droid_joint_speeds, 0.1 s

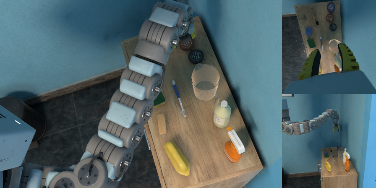R joints 19 32 -33 5 9 -33 131, 687 383 388, 10 20 -97, 98 14 13, 56. Torso joints 367. Base. Camera 548 -215 1375, -5 41 -91, 95 -25 -17

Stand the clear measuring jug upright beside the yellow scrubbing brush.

[0.30, -0.03, -0.20, -0.01, -0.13, 0.09, 0.07, 0.40, 0.000, 0.000, 0.000, 0.00]
